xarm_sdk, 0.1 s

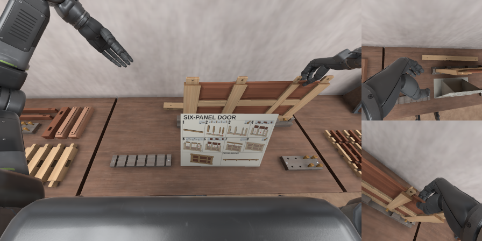R 522 -562 323, 3 -1 -100, 100 7 2, 4, tips 15 36 125, 20 55 125, 5 54 125, -13 53 121, -27 52 109. L 509 198 439, -35 -67 -65, -78 -18 61, 50, tips 15 -14 125, 21 -79 126, 4 -79 126, -12 -80 122, -27 -82 109. Base. Head 0 55. Camera 64 -1 671, 57 0 -82, 0 -100 0
right.set_servo_cartesian([521.8, -562.1, 323.3, 178.6, 0.9, 93.9])
right.set_gripper_position(35)
right.move_thumb(14.6, 35.5, 124.6)
right.move_index(20.1, 54.5, 125.3)
right.move_middle(4.5, 54.4, 125.1)
right.move_ring(-13.1, 53.4, 121.1)
right.move_little(-27.1, 51.6, 108.6)
left.set_servo_cartesian([508.6, 198.0, 438.6, 137.1, -27.2, -53.9])
left.set_gripper_position(444)
left.move_thumb(15.0, -13.9, 124.6)
left.move_index(21.0, -79.3, 126.0)
left.move_middle(4.4, -78.8, 125.5)
left.move_ring(-12.4, -80.2, 121.9)
left.move_little(-27.1, -81.5, 108.9)
base.move(0.0, 0.0, 0.0)
head.move(-0.1, 54.9)

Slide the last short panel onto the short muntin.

right.set_servo_cartesian([522.0, -561.9, 320.1, 178.6, 1.0, 93.9])
right.set_gripper_position(0)
right.move_thumb(15.9, 50.0, 119.6)
right.move_index(20.0, 45.5, 121.8)
right.move_middle(4.0, 51.1, 123.5)
right.move_ring(-12.9, 51.8, 120.6)
right.move_little(-27.1, 51.7, 108.6)
left.set_servo_cartesian([508.6, 198.2, 438.5, 137.0, -27.3, -53.9])
left.set_gripper_position(442)
left.move_thumb(15.0, -14.0, 124.7)
left.move_index(21.1, -79.1, 126.0)
left.move_middle(4.4, -78.9, 125.5)
left.move_ring(-12.4, -80.4, 122.0)
left.move_little(-27.2, -81.7, 108.9)
